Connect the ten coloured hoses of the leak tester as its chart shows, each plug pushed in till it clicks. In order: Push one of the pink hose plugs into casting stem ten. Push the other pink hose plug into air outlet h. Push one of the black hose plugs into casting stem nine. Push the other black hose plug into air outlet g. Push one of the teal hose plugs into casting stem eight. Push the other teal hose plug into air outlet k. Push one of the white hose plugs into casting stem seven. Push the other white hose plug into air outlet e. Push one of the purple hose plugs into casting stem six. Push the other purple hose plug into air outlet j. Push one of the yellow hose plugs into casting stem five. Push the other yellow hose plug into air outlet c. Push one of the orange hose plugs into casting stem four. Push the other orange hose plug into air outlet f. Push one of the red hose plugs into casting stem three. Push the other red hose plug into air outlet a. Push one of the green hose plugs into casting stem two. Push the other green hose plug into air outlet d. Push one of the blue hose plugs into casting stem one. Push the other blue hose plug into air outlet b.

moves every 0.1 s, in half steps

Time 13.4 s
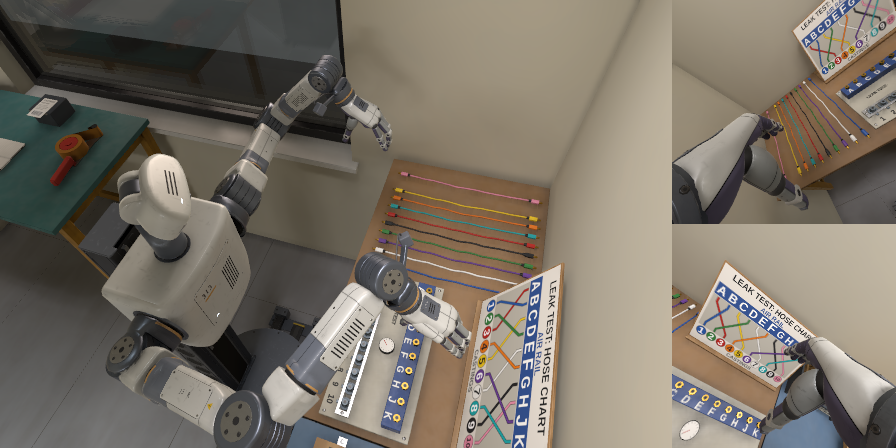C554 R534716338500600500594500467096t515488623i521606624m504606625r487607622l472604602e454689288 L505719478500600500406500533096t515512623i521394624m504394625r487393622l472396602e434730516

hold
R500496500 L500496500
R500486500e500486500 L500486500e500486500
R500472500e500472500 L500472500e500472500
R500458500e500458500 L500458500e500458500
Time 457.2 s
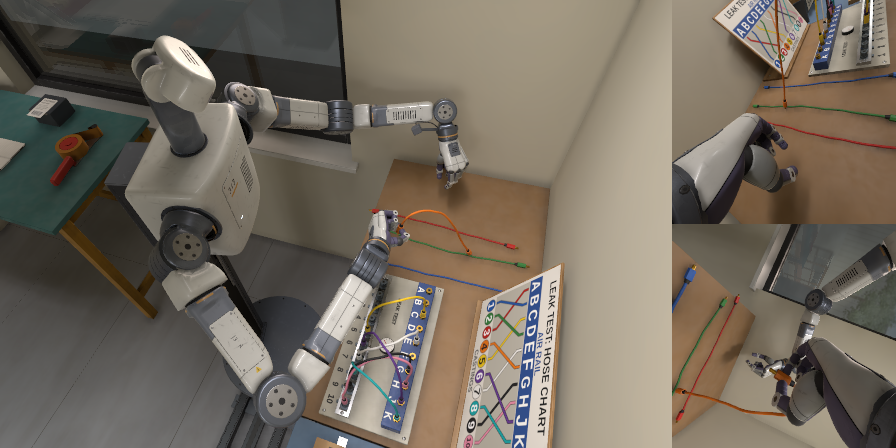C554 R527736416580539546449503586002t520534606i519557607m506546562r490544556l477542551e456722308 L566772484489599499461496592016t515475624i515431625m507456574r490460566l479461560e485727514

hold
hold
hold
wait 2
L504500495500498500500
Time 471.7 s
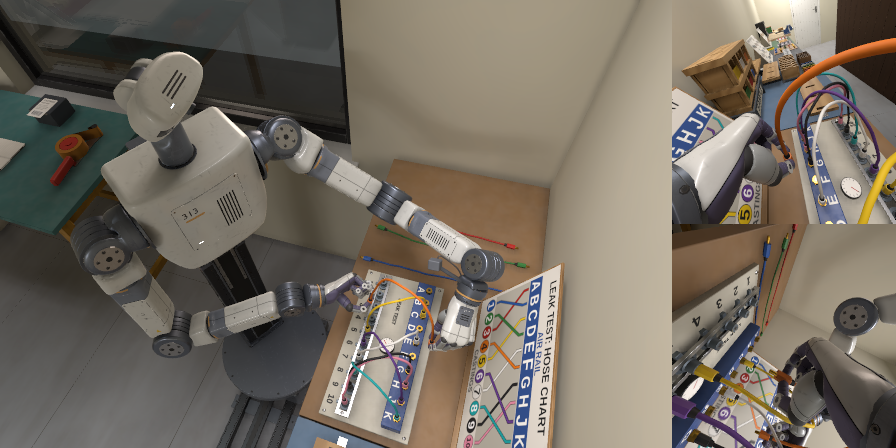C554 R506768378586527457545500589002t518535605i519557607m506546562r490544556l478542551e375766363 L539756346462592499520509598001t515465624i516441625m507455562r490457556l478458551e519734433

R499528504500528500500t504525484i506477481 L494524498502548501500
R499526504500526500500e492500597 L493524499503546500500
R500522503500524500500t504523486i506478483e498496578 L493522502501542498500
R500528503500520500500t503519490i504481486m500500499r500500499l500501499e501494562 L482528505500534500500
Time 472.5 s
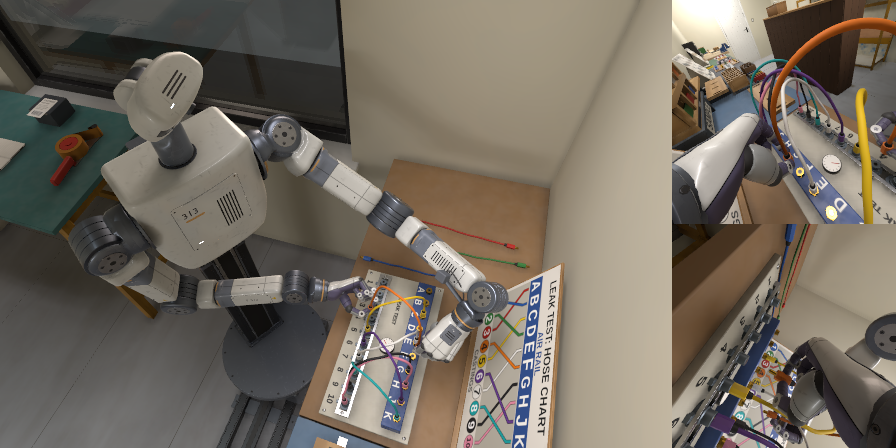C554 R506779378572527437566500575002t518534606i518557607m506546561r490544555l478543550e374766388 L532768348465592516559509580001t515465624i516441625m507455562r490457556l478458551e518732423

R504528498e504500493 L489548504
R501524498e504500493 L496538502
R501518498 L497528500
R500510500 L499516502
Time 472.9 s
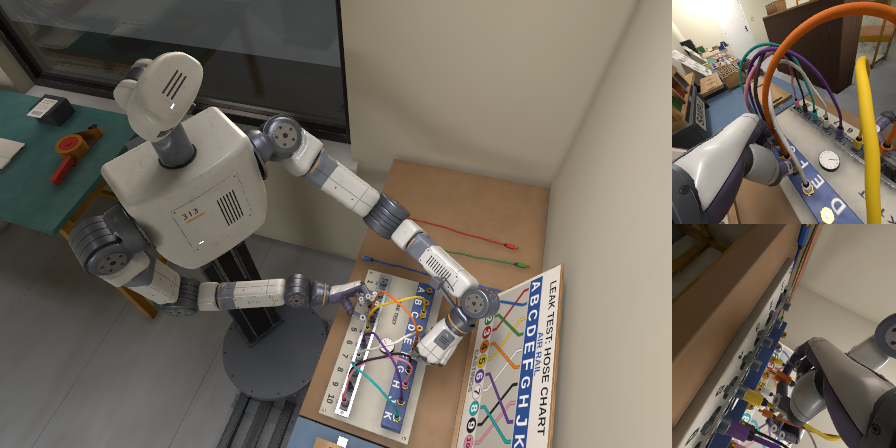C554 R506785378572527436566500575003t518534606i519557607m506546562r490543555l478543550e374766387 L530777349465592516559509580001t515465624i516441625m507455562r490457556l478458551e516735424

hold
hold
Rt501512494m500500501r500500501l500499500
hold
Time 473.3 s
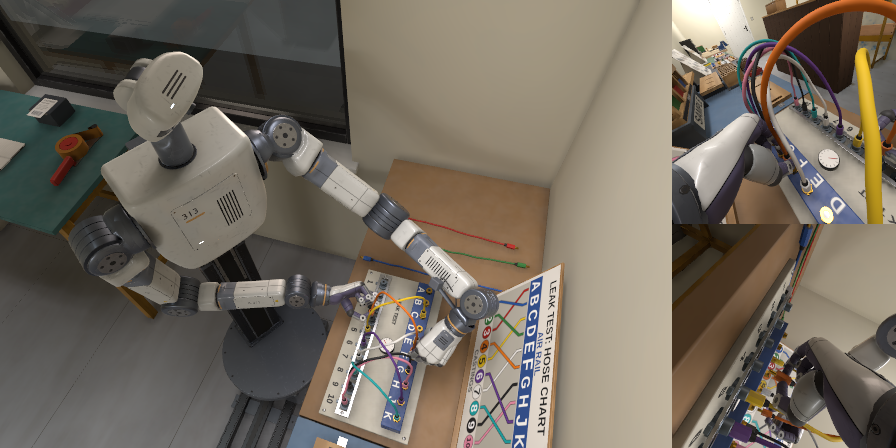C554 R506785378572527436566500575003t518534606i519557607m506546562r490543555l478542550e374766387 L530778349465592516559509580001t515465624i516441625m507455562r490457556l478458551e516735424

hold
L498500499
hold
L500500497
hold
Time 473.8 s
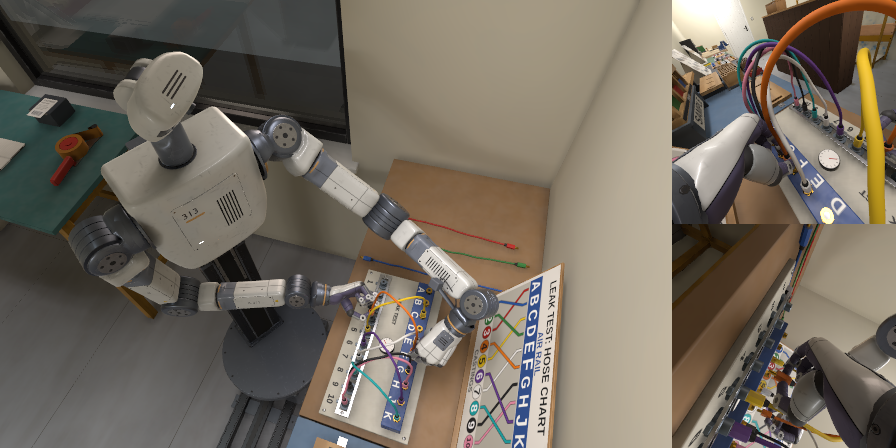C554 R506785378572527436566500575003t518534606i519557607m506546562r490543556l478542550e374766387 L530778349465592516559509580001t515465624i516441625m507455562r490457556l478458551e516735424

hold
Lt504482493
hold
hold
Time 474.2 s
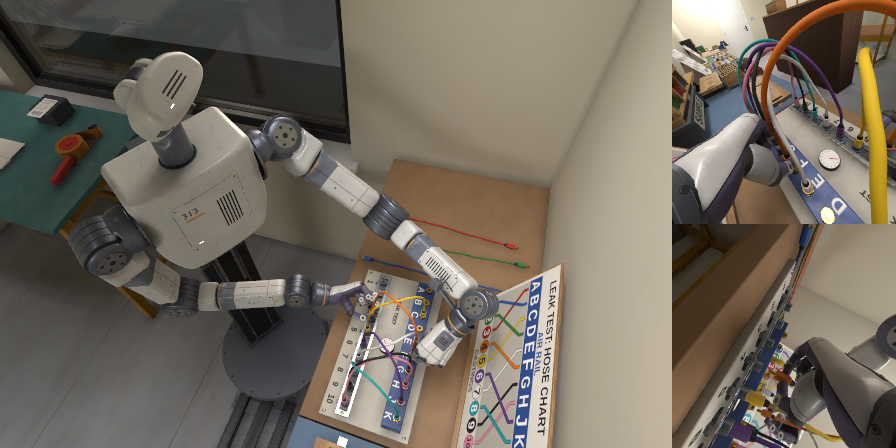C554 R506785378572527436566500575003t518534606i519557607m506546562r490543556l478542550e374766387 L530778349465592516559509580001t516464624i516441625m507455562r490457556l478458551e516735423

Re502502483
Re502504464
Re504506450
Re506504444
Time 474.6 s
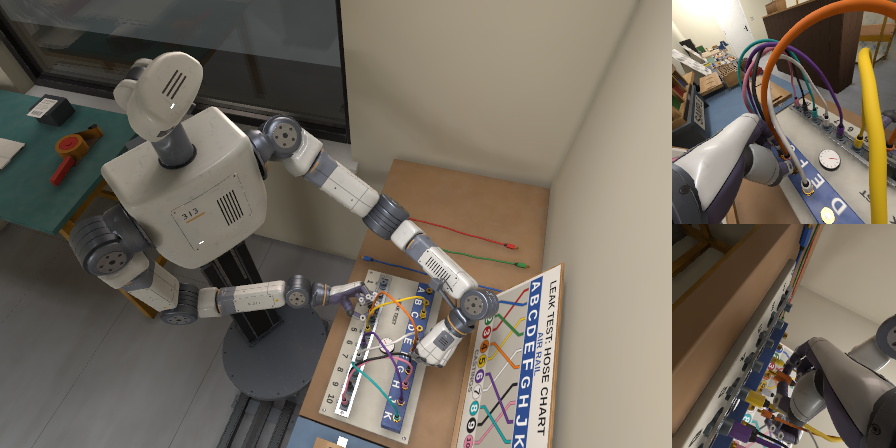C554 R506785378572527436566500575003t518534606i519557607m506546563r490543556l478542550e375766382 L530778349465592516559509580001t516464624i516441625m507455562r490457556l478458551e516735423

Re510502437
Re513498431
Re518494425
Re523490419
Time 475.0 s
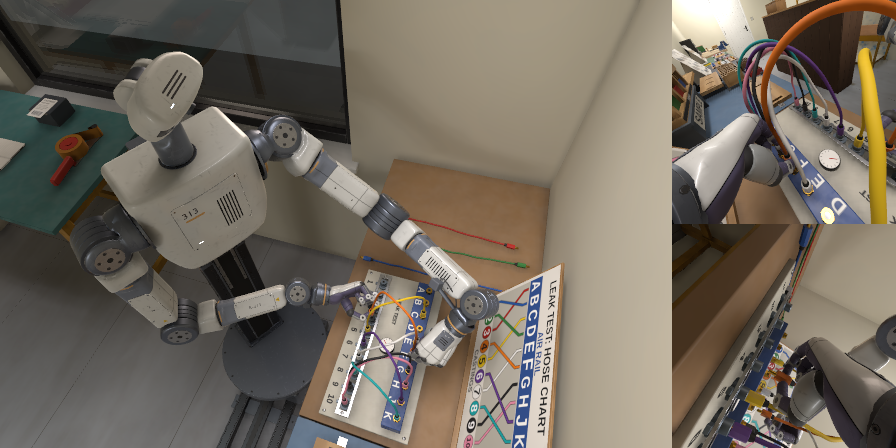C554 R506785378572527436566500575003t518534606i519557607m506546563r490543556l478542550e377766369 L530778349465592516559509580001t516464624i516441625m507455562r490457556l478458551e516735424

Re529484416
R501502498e531482423
R503508500494500500500e523488456 L502504501503500500500
R502514501490500499500e508496491 L500508503
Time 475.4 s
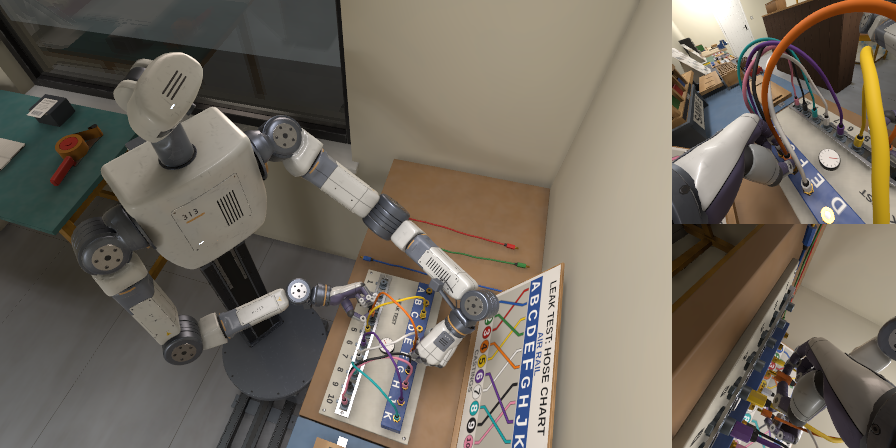C554 R506786378572526436566502575003t518534606i519557607m506546563r490543556l478542550e382763355 L530778349465592517559508580001t516464624i516441625m507455562r490457556l478458551e516735423

R500512503490500499500 L500508503
R499508504 L500506503502500501500
R500512503496498499500t502512493i502489493 L500508500
R502516501 L501510498
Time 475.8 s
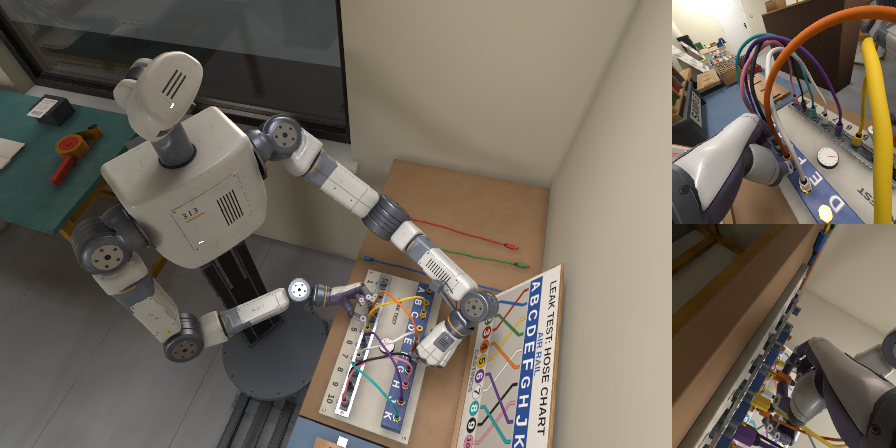C554 R506788378573522435566504575002t518534606i520557607m506546563r490543556l478542550e382763357 L530780349464592518559508580001t516464624i516441625m507455562r490457556l478458551e516734423

R500512500 L501508498
Rt503513493i501487492
R497508497499502502500t504515492i501485490
Rt504518490i502482488
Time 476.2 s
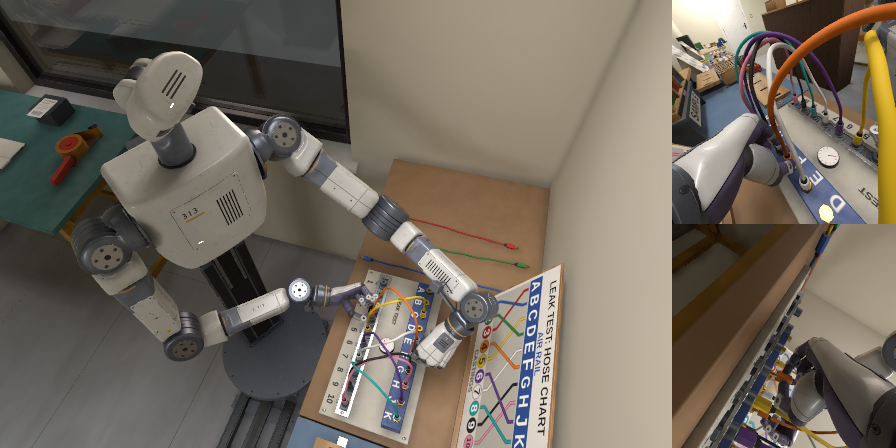C554 R506788379573522435566505575002t517535605i519557607m506546563r490543556l478542550e382764357 L530780349465592518559508580001t516464624i516441625m507455562r490457556l478458551e516734422

Rt505521488i505481487
Rt505523486i505479485
Rt506525483i506477482
hold
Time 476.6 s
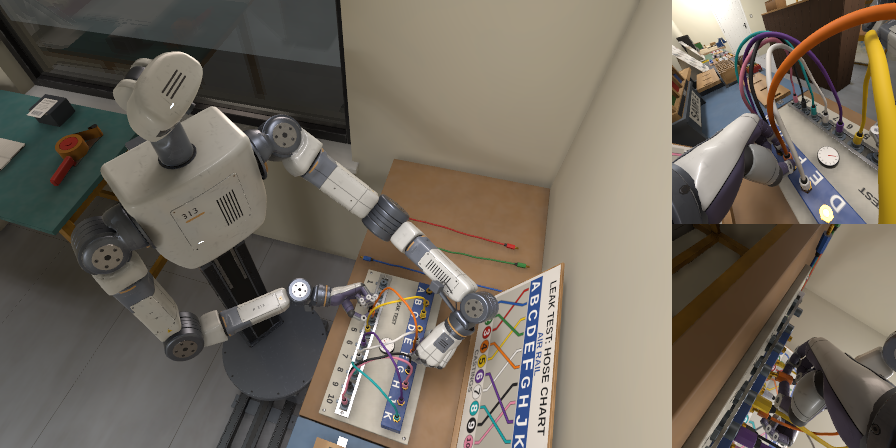C554 R507789379573522435566505575001t516535605i519557607m506546563r490543556l478542550e382764358 L530781349465592518559508580001t516464624i516441625m507455562r490457556l478458551e516734422

R500504497
R500498497t506524484
R500496497502500491500
R500498494507500477500e488504508
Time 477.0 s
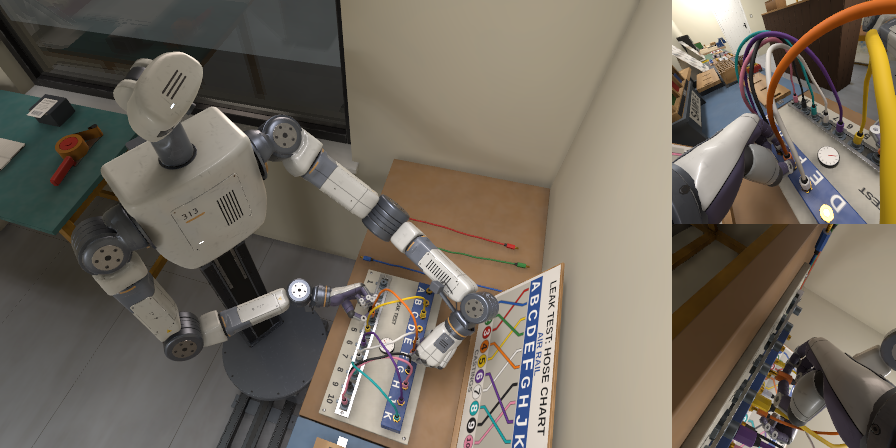C554 R507788378573520435566502575001t518536605i519557607m506546563r490543556l478542550e382764358 L530781349464592518559508580001t516464624i516441625m507455562r490457556l478458551e516734422

R498502496508500473500t504521488i505479486r500500499e493502502 Lt502482494i503519492
R500502497504500480500t503517491i504483489m500500498r500501498l500501499
R501506498502500489500t503513494i503486492
R498512499502500491500t502510495i502488493m500500499
